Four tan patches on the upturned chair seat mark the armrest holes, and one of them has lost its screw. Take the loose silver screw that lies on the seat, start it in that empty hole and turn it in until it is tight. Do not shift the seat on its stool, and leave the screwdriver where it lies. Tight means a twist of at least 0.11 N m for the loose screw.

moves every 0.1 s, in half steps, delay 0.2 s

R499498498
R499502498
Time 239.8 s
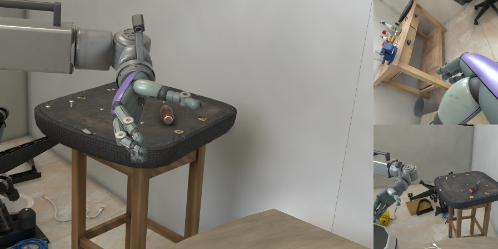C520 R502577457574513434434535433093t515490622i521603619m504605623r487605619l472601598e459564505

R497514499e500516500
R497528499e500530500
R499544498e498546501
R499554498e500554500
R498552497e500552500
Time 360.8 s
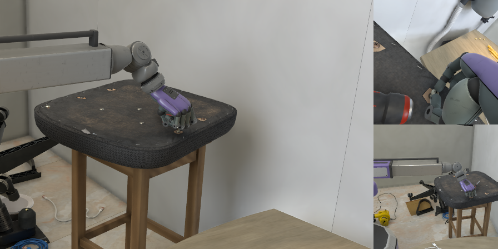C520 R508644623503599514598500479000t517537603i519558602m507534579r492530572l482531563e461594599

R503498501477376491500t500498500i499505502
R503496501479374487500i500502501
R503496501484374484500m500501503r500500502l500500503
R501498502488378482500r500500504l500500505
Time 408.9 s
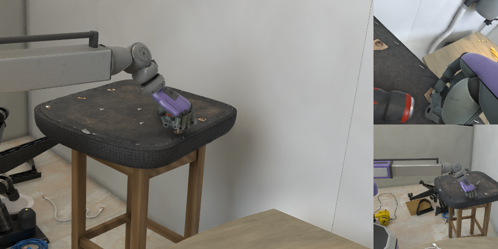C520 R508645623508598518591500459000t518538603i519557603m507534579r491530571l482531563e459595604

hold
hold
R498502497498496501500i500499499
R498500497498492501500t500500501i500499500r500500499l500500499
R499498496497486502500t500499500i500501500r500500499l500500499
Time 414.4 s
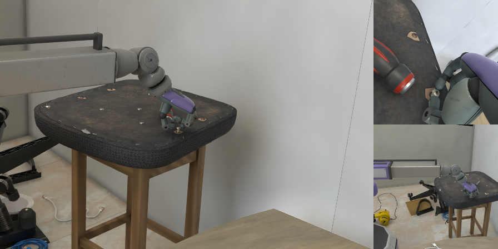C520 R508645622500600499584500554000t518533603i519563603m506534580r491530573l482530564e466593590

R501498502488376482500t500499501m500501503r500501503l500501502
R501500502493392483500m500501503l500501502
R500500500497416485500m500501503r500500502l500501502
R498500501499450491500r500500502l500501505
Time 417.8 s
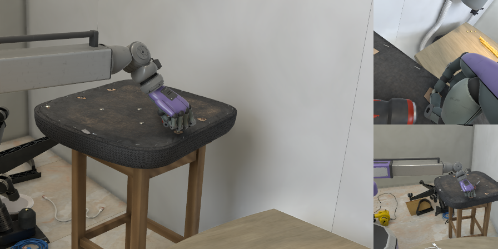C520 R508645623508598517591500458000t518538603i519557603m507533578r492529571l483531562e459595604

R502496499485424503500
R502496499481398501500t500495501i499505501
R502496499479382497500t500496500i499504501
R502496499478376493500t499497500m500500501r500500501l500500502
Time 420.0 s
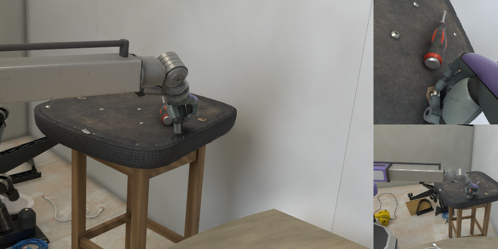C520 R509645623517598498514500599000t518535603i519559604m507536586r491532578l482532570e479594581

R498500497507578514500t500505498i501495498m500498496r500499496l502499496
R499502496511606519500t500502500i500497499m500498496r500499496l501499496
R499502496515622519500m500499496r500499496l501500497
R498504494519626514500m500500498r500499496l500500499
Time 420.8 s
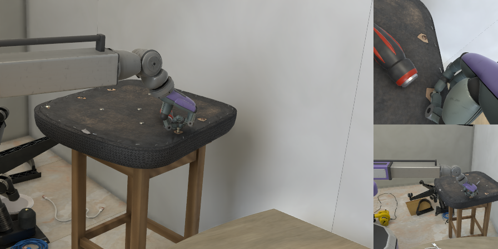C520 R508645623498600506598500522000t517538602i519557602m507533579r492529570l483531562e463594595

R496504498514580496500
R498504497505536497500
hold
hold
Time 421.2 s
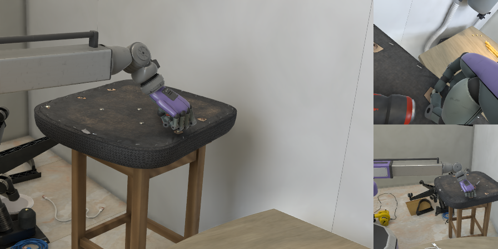C520 R508645623508598518590500457000t518538603i519557602m507533579r492530571l482531563e459595605

R501500497498498501500i500498499r499500500
R501498497498494501500i500499500r499500500
R501496497498486501500t500499500i500501500r500500499l500500499
R501496497497474502500r501500499l500500499
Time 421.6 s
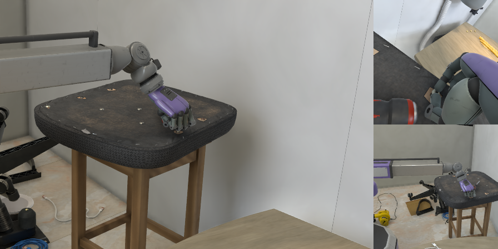C520 R508645623509598517590500457000t518538603i519557603m507533579r492530571l482531564e459595605

R501496497491450504500t500499500i500501500l501500500
R501496497485424503500t500499500i500501501l500500501
R502496499481400501500t500496500i499503501
R503496501479382497500t500495501i499505501
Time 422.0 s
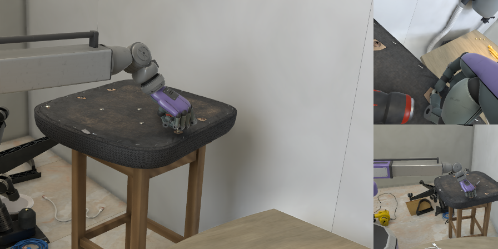C520 R508645623503599513598500479000t518537603i519558603m507533579r492530571l482531563e461594599

R503496501478376493500t500497500i499505501
R503496501479374487500i500502500m500501502r499500502l500500502
R502496499483374482500i500501500m500501503r499501503l500501502
R500498500488376482500m500502506r499500504l500501502
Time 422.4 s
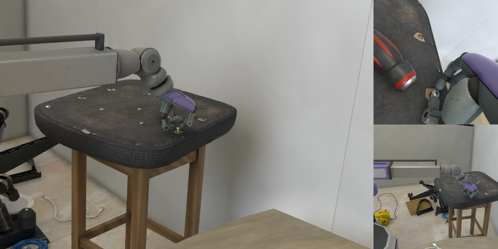C520 R508645622500600498584501554001t518533603i518563604m507533579r492530571l482531564e468593588

R498500501493394483500i500500501r500501503l500501502
R501500502498416487500t500499501r500501503l500501503
R498500501500450493500m499501502r500501503l501500504
Rt499499501l501500504
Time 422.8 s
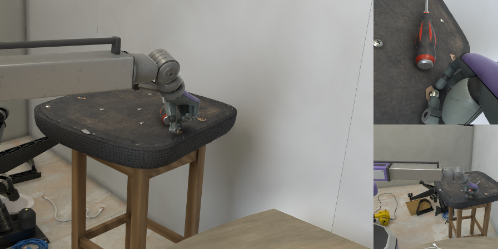C520 R509645623516599496523500597002t518533603i518564604m507535585r492530575l482532566e479593582

Rl500500501
R499498498500500500500m500501501l500500502
Rl500500501
Rt500504500i500497500
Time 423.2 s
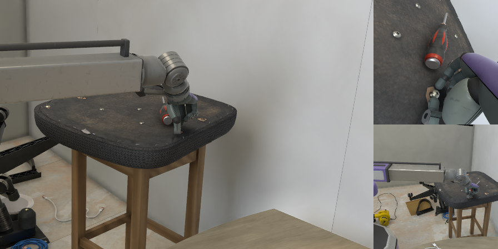C520 R509645623519598498508500600003t517532604i518563605m506536586r491531578l482532570e481594581

R499498498500502500500t500505500i500495499
hold
R499500498501504502500t500503500
R499500498501508502500t500499499i500499499
R499500498501512502500t501501498i501496498m500499499r500500498l501500499
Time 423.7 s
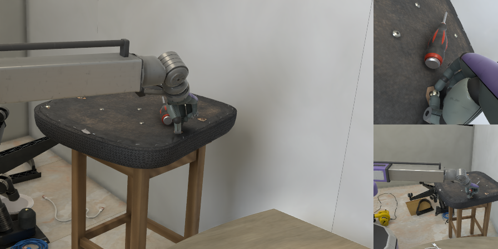C520 R509645623518598498510500600000t517536605i519560604m506536587r491531578l482532570e480594581

R499500498501520504500m500498496r500499496l501500497
R499500498502536506500t501502499i501495498l501499497
R498500497504562509500t500503499m500498496r500499496l501499497
R499500496508592516500m500499496r500499496
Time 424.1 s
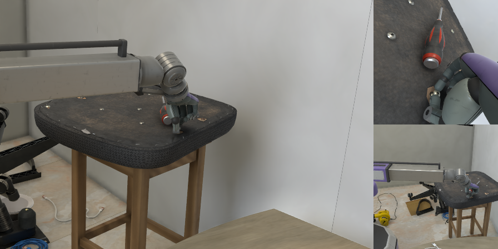C520 R509645623515599496523500597000t518536603i519559603m506535584r492531575l482532567e478594582

R499500496512614518500l501500498
R498502494517624518500r500500497
R497502495521626513500
R495504496522628507500t500502499i500496499
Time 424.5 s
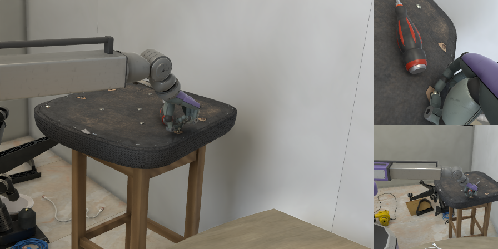C520 R508645622499600500586500551000t517538603i520557602m506534580r492530572l483531564e468594587

R495504496523628502500
R495504496525628498500
R496504498518604495500
R497504499509556496500
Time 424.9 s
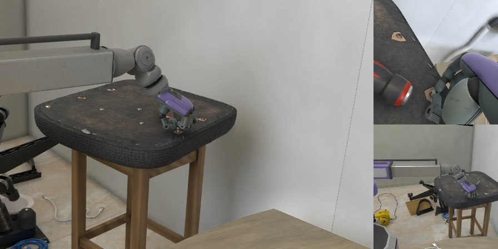C520 R508645623503599515598500479000t517538603i519557602m506534580r492530572l483531564e460595600

R499504498502520499500
hold
hold
R502500499498496501500i501497499
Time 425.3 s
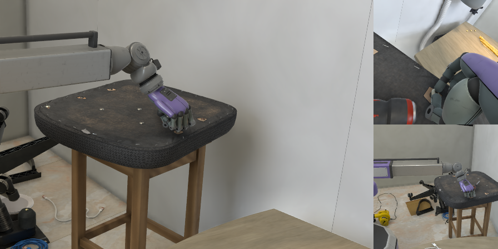C520 R508645623509598517589500455000t517538603i519557602m506534580r492530572l483531564e459595605

R502498499498492501500t500501500i500499500r500500499
R502496499498486501500t500499500i500501500r500500499
R502496499497476502500r499500500
R502496499491450504500t500498500i500501500r499500500
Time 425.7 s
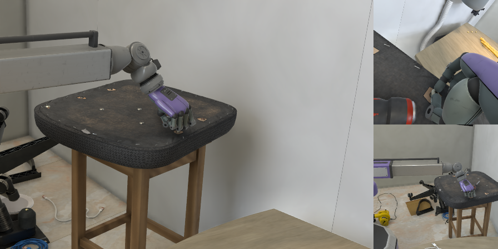C520 R508645623508598517591500459000t517538603i519557603m506534580r492530572l483531564e459595604

R502496499485422503500i500501500r500500499
R502496499481398501500t500496500i499503501r500500499
R502496499479384497500i499505501
R502496499477374491500
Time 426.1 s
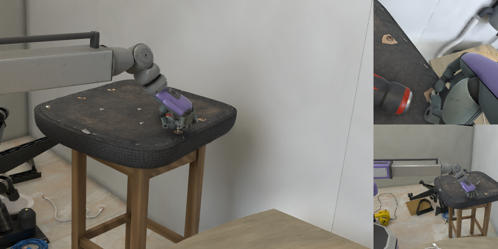C520 R508645623500600509600500504000t517535603i519559603m506534580r492530572l483531564e462594596

R503496501479372487500m500500501r500500501l500500501
R501496502483372482500m500501503r500501503l500500502
R501498502488376482500t501499501i500501501
R498500501492392481500m500501503r500501503l500501502
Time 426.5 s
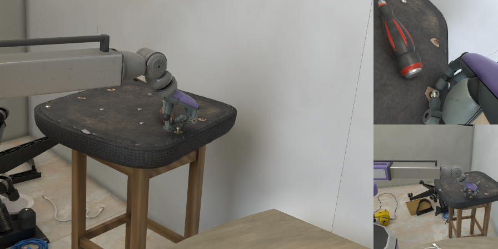C520 R509645622506600495563500578001t517533603i518563604m506534581r492530573l482531565e471593585

R500500500497416485500m500501503r500501503l500501502
R498500501500450493500m500501503l500501504
R499500498501478497500m500501503l500501504
hold
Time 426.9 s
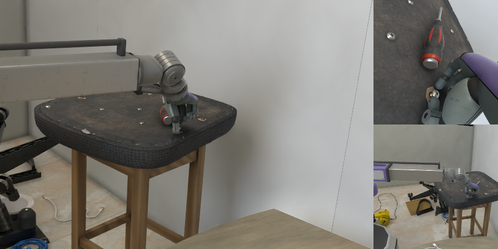C520 R509645623519598498508500600002t518532604i518564605m506535585r492532577l482532569e480594581

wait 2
R498498501500502500500t500503500i500497499
Rt500505500i501495499
R499498498501504502500
R499498498501506502500i501496499
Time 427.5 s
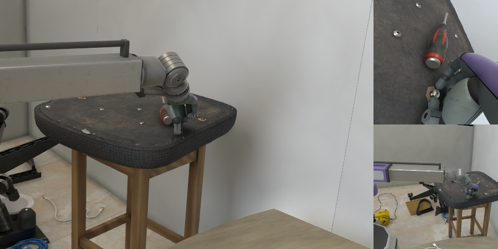C520 R509645623519598498508500600001t518533604i518562604m506536586r492532578l482532570e480594581

R499498498499510503500t500499499i500499499
R499500498499514503500t500502498i500495498m500500498r500499497l501500498
R501500497501528504500t501506496i501492496m500498496r500499496l501499496
R499500496503546508500t501508496i502492496m500498496r500499496
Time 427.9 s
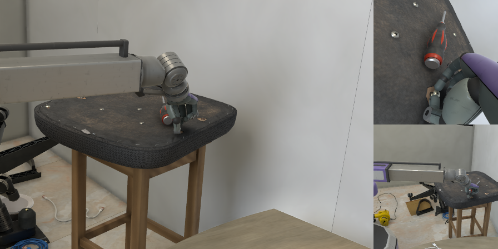C520 R509645623517598498513500599000t518535604i519559604m506536586r492532578l482532570e480594582

R499500496506578513500t500506498i501494497m500498496r500499496l501499496
R498502494509606518500t500502501i500498500m500498496r500499496l501499496
R497502495515622519500t500501500m500499496r500499496l501500497
R497504495520626516500r500499496
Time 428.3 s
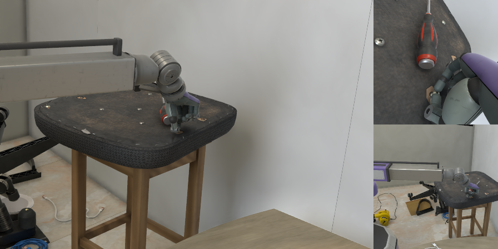C520 R509645623509599495549500587000t517538602i520557602m507534581r492531573l483531565e472594585

R497504495523626509500t501502500i501496499m500501499r500500498l500500501
R497504495522626504500
R495504496524626501500
R496504498522620497500
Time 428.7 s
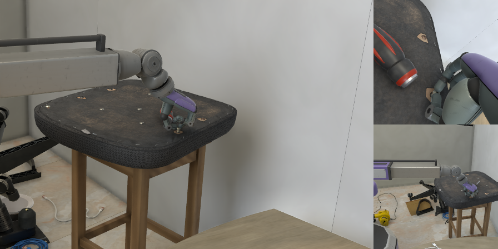C520 R508645623499600507598500521000t517538603i520556603m507533578r492530570l483531563e463594594

R496504498514580496500
R498504497505536497500
hold
hold
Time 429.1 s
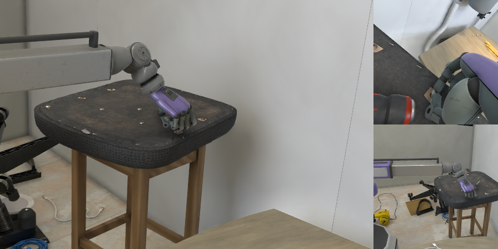C520 R508645623509598518590500456000t518538603i520556603m507534578r492530571l483531563e459595605

hold
R499502498498498501500t500501499i500498499r499500500
R499498498498494501500t500500501i500499500r500499500l500500499
R501496497497486502500t500499500i500501500r501500500l500500499
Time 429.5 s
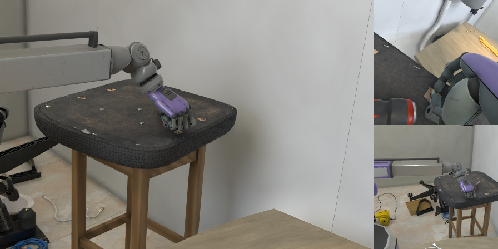C520 R508645623509598517590500456000t518538603i520556603m507534578r492530571l482531563e459595605

R501496497497474502500r500500499l501500500
R501496497492450503500t500498500i500502500l500500501
R501496497485424503500t500498500
R502496499481400501500t500495500i500506501r500500501
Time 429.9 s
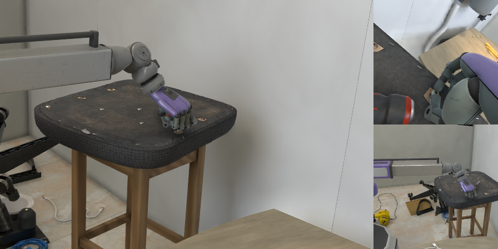C520 R508645623503599514598500479000t518536603i520558603m507534578r492530571l482531563e460595601

R503496501479384497500t500496501i499506502m500501504r500501503l500501502
R503496501478376493500t500497500i498505501m500502506r500500504l501500504
R503496501479372487500m500502506r499501505l500501506
R503498501483370482500i499500500m500501504r499501503l500501502
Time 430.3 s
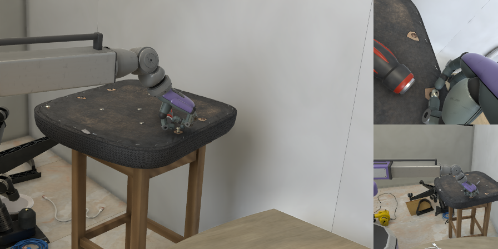C520 R508645622500600499584501554003t518532604i519564605m507535583r492530574l482531566e466593590

R500498500487376480500r499501503l500501502
R498500501493394483500m500501502l500501502
R498500501497418485500
R500500500500450493500l500501502
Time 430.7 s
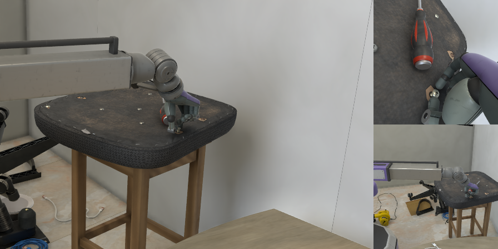C520 R509645622514599495529501596003t518532603i518564605m507536586r491531578l482532569e477593582

R500498500501478497500
hold
R497498499
hold
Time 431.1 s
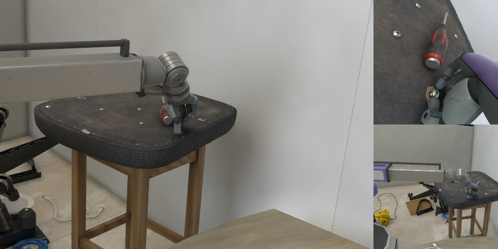C520 R509645623519598499507500600003t518532603i518564605m507536586r491531578l482532570e481594581

hold
R499498498500502500500t500501501i500498500
Rt500505500i501495499
R499500498500504500500
R499500498501506502500t500504500i501495499
R499500498501510502500i499500500
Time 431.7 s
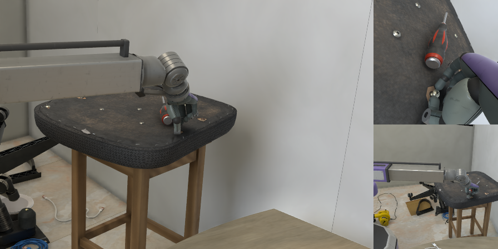C520 R509645623519598498509500600000t518535604i519560604m507537587r491531578l482532570e480594581

R499498498499514503500t500498500i500498499
R499500498501528504500t501502498i501495497m500499497r500499497l501499498
R499500498503546508500t501506496i502491495m500498496r501499496l502499496
R499500496507578514500t501507496i502491495m500498496
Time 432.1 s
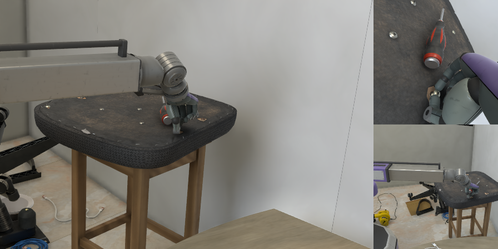C520 R509645623516599497519500598000t518535604i519559604m507536586r491531578l482532570e479594582

R498500494509606518500t500507497m500498496r500499496l502500496
R498502494515622519500t500503500i500496499m500498496r500499496l501499496
R497502495519624514500t500501501i499497500m500499496r500499496
R497502495523626509500r500499496l500500499
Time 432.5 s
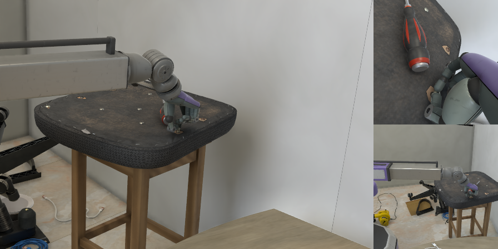C520 R508645622502600497574500568000t517539602i520556602m507534581r492530573l484531564e469594587

R497504495523628506500
R497504495524628501500
R495504496521620496500
R497504495514580496500t500501499m500500501r500501499l500500502
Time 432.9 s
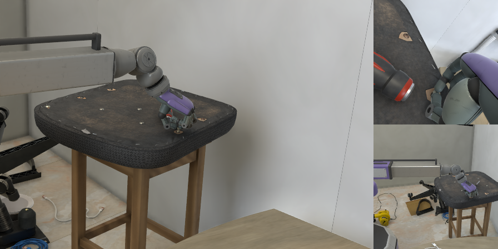C520 R508645623501599513599500489000t518539603i519557603m507533578r492529571l483531562e461595598

hold
R499504496500508500500
hold
hold
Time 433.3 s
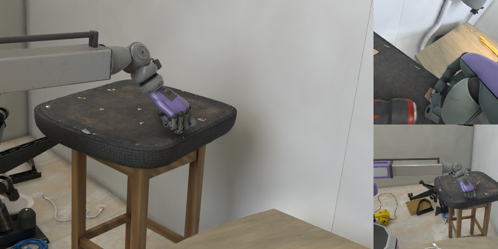C520 R508645623509598518590500456000t518538603i519557603m507533579r492530571l483531563e459595605

R498502497500498500500t500501499i501498499r500500499
R499498496498494501500t500500501i500499500r500499500l500500499
R499496496497486502500t500499500i500501500r500499500l500500499
R501496497495474503500r500501500l501500500
R501496497492448503500t500498500i500502500r500501500l500500501
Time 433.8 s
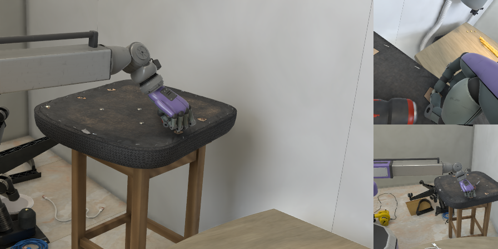C520 R508645623508598516591500459000t519538604i519557603m507533579r492529571l483531563e459595604

R501496497485422503500
R502496499481398501500t499495500i499506501
R503496501479382497500m500501503r500500502l500501502
R503496501478376493500i499504501r499501503l500501505
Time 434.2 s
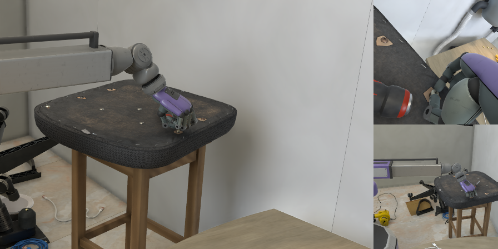C520 R508645622500600509600500505000t518535603i519560603m507533579r492530572l482531563e462594596

R503496501479372487500m500502504l500501506
R501496502483372482500t500500501m500501503r499501503
R500496500487376480500m500501503r500500502
R498498501492392481500m499501503r500500502l500501502
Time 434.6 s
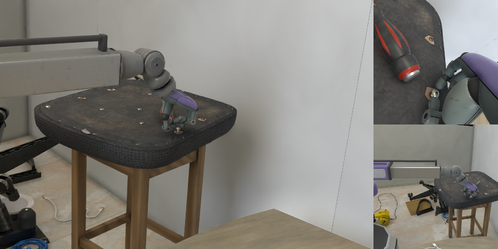C520 R509645622504600496571501571002t517532603i518564604m507535583r491531575l482531568e471593585

R500500500497416485500l500501502
R500500500500450493500m500501502
R500500500
hold
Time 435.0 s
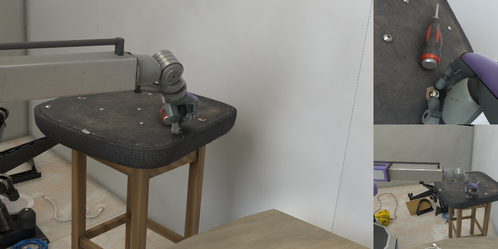C520 R509645623519598497512500599003t518532604i518564604m506536586r491532578l482532570e480594581

hold
hold
Rt500504500i500497500
R499498498500502500500t500505500i500496500
Ri501496500
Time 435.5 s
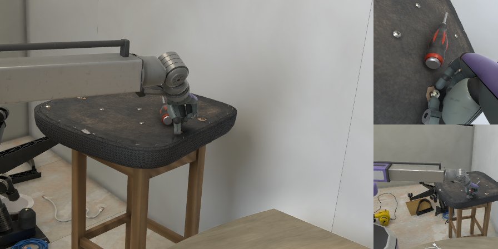C520 R509645623518598498508500600002t518533604i518563604m507536587r491532578l482532570e481594581

R499500498500504500500i501495499
R499500498501510502500t500499499i500498499
R499500498502516503500t501502497i501496497m500499497r500499497l501500498
R499500498502528506500t501506495i501493495m500498496r500499496l502499496
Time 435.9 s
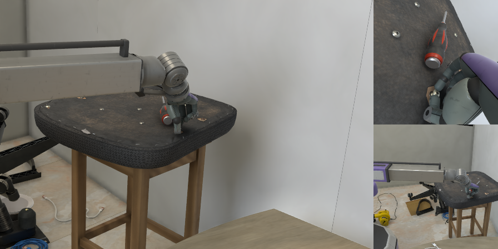C520 R509645623518598498511500599000t517536604i519560604m507536587r491532578l482532570e480594581

R499500498503546508500t501507496i502492496m500498496r500499496
R498500497506578513500t500505499i500495499m500498496r500499496l502499496
R499502496509606518500t500502501i500498500m500498496r500499496l501499496
R498502494515622519500m500499496r500499496
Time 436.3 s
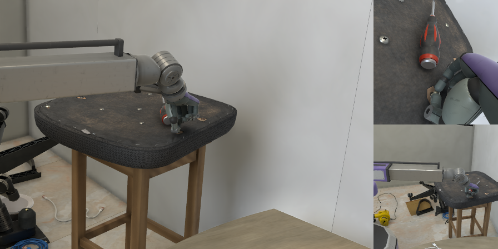C520 R509645623509600495549500587000t517538602i519557602m507534582r491530574l483531565e475594583

R498504494519626514500t501501500r500499496l500500499
R497504495521626510500
R497504495523628506500
R495504496524628501500
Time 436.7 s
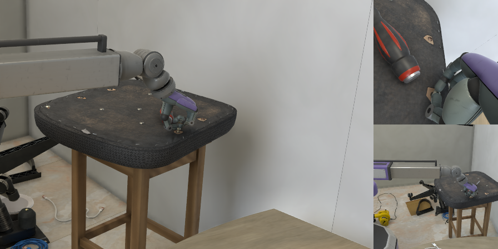C520 R508645623498600504595500532000t517539602i519558602m507533579r492529571l483531562e464594592

R495504496521620496500m500501501r500501499l500501502
R495504496514580496500
R498504497
hold
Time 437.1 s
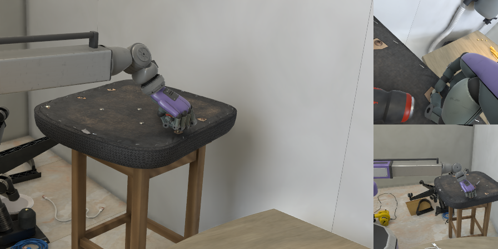C520 R508645623508598517591500459000t518538603i519557602m507534579r492530571l482531563e459595604

hold
R498500497498498501500r500500499
R498498497498494501500i500499500r500500499
R499496496498486501500t500499500i500501500r500499500l500500499
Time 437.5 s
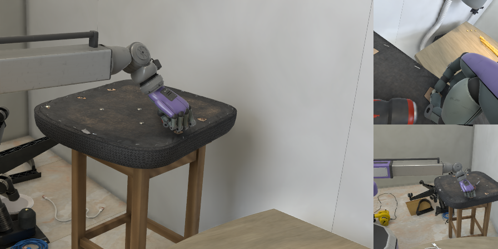C520 R508645623508598517590500456000t518538603i519557602m507534579r492530571l482531563e459595605

R501494497496476501500r499500500l500500499
R501494497489450502500t500499500i500501500r500500499l500500501
R502494499485424503500t500499500i500501501r500501500l500500501
R502496499481398501500t500496501i500503501
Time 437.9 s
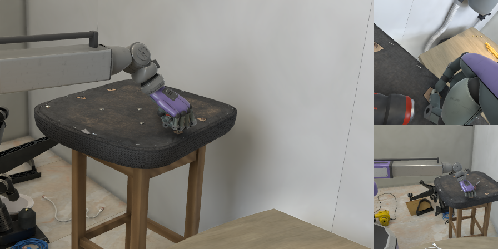C520 R508645623505599515596500473000t518537603i519559603m507534579r491530571l482531563e460595602

R502496499479382497500t499495501i499504501m500501503r500500502l500501502
R502496499478374493500i499504501m500501505r500501503l501500504
R503496501479374487500l501500505
R503498501483372482500m499501503r500501503l500500504
